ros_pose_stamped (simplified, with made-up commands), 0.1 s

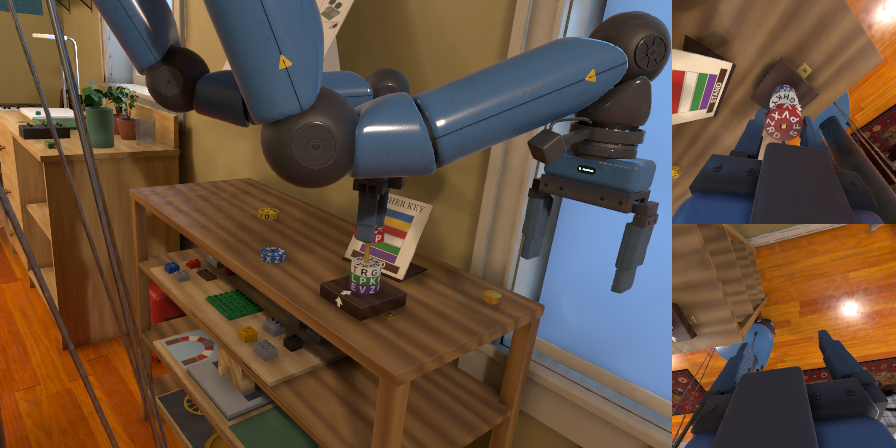R 452 -451 207, 0 0 -100, 0 -100 0, 94. L 472 -103 135, 0 0 -100, -86 -51 0, 50. Base. Camera -98 -678 399, 62 72 -31, 77 -63 8
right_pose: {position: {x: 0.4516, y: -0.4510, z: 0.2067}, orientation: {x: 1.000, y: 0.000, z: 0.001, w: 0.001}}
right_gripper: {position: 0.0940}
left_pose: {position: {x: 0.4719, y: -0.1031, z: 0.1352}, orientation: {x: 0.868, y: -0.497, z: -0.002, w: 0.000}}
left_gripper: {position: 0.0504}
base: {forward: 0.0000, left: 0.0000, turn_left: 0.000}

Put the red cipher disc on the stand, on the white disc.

right_pose: {position: {x: 0.4516, y: -0.4509, z: 0.2067}, orientation: {x: 1.000, y: 0.000, z: 0.001, w: 0.001}}
left_pose: {position: {x: 0.4721, y: -0.1033, z: 0.1288}, orientation: {x: 0.868, y: -0.497, z: -0.002, w: 0.000}}
left_gripper: {position: 0.0404}
base: {forward: 0.0001, left: -0.0001, turn_left: 0.000}
